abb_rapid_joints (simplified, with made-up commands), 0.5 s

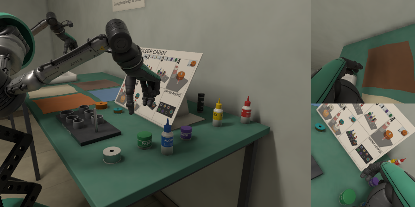R joints -51 35 102 88 93 -94 -49, 62 -697 133, 0 1 -100, 99 -16 0, 66, tips 15 6 124, 23 87 126, 6 87 125, -10 40 66, -21 39 60. L joints 83 7 -51 85 32 -103 50, 596 -20 208, 0 0 -100, -100 0 0, 96, tips 15 12 123, 21 -106 124, 4 -106 125, -13 -107 122, -28 -104 102. Torso joints 204. Base. Camera -494 -948 334, 89 33 -30, 34 -94 0
T_ROB_R: MoveAbsJ [-50.5,34.7,102.4,88.1,92.7,-94.1,-48.6], v10, fine, tool0;
T_ROB_R: g_MoveTo 65.8;
T_ROB_R: Set_thumb [15.1,6.3,124.3];
T_ROB_R: Set_index [23.4,86.9,125.5];
T_ROB_R: Set_middle [6.0,87.4,125.3];
T_ROB_R: Set_ring [-10.1,40.4,66.4];
T_ROB_R: Set_little [-21.1,38.8,60.0];
T_ROB_L: MoveAbsJ [83.2,7.3,-50.5,84.8,32.4,-102.8,50.4], v10, fine, tool0;
T_ROB_L: g_MoveTo 96.0;
T_ROB_L: Set_thumb [15.1,12.0,123.1];
T_ROB_L: Set_index [21.1,-105.7,124.2];
T_ROB_L: Set_middle [4.0,-106.2,125.3];
T_ROB_L: Set_ring [-12.6,-106.9,121.5];
T_ROB_L: Set_little [-28.1,-104.4,102.2];
Set_torso [203.8];
Set_base [0.0,0.0,0.0];

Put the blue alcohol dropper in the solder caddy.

T_ROB_R: MoveAbsJ [-48.0,43.9,100.8,70.1,85.8,-90.0,-53.1], v150, fine, tool0;
T_ROB_R: g_MoveTo 60.8;
T_ROB_R: Set_thumb [15.1,8.7,124.4];
T_ROB_R: Set_index [23.4,85.7,125.6];
T_ROB_R: Set_middle [6.3,84.8,125.4];
T_ROB_R: Set_ring [-10.1,40.4,65.4];
T_ROB_R: Set_little [-21.0,38.8,59.5];
T_ROB_L: MoveAbsJ [83.2,7.4,-50.5,84.8,32.4,-102.9,50.4], v10, fine, tool0;
